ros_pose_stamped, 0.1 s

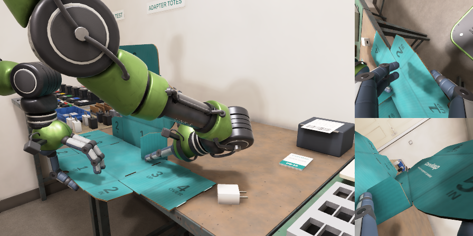R 503 -114 97, 16 98 11, 41 -17 90, 126, tips 0 -93 136, 12 103 128, -12 102 129. L 294 -83 27, 35 -50 -79, -46 65 -61, 63, tips 0 42 146, 12 -38 146, -12 -38 146. Base. Camera 49 -602 299, 71 66 -26, 67 -74 -3
right_pose: {position: {x: 0.5032, y: -0.1140, z: 0.0973}, orientation: {x: -0.201, y: -0.636, z: -0.737, w: 0.106}}
right_gripper: {position: 0.1261}
right_thumb: {thumb_x: 0.0000, thumb_y: -0.0927, thumb_z: 0.1361}
right_index: {index_x: 0.0115, index_y: 0.1033, index_z: 0.1278}
right_middle: {middle_x: -0.0115, middle_y: 0.1019, middle_z: 0.1288}
left_pose: {position: {x: 0.2939, y: -0.0826, z: 0.0269}, orientation: {x: -0.286, y: 0.902, z: -0.308, w: 0.097}}
left_gripper: {position: 0.0631}
left_thumb: {thumb_x: 0.0000, thumb_y: 0.0424, thumb_z: 0.1457}
left_index: {index_x: 0.0115, index_y: -0.0378, index_z: 0.1464}
left_middle: {middle_x: -0.0115, middle_y: -0.0378, middle_z: 0.1464}
base: {forward: 0.0000, left: 0.0000, turn_left: 0.000}

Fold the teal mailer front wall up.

right_pose: {position: {x: 0.5018, y: -0.1114, z: 0.0924}, orientation: {x: -0.194, y: -0.638, z: -0.740, w: 0.092}}
right_thumb: {thumb_x: 0.0000, thumb_y: -0.1084, thumb_z: 0.1183}
right_index: {index_x: 0.0115, index_y: 0.1049, index_z: 0.1262}
right_middle: {middle_x: -0.0115, middle_y: 0.1025, middle_z: 0.1283}
left_pose: {position: {x: 0.3102, y: -0.0851, z: 0.0687}, orientation: {x: -0.285, y: 0.901, z: -0.311, w: 0.098}}
left_gripper: {position: 0.0490}
left_thumb: {thumb_x: 0.0000, thumb_y: 0.0390, thumb_z: 0.1458}
left_index: {index_x: 0.0115, index_y: -0.0386, index_z: 0.1463}
left_middle: {middle_x: -0.0115, middle_y: -0.0386, middle_z: 0.1463}
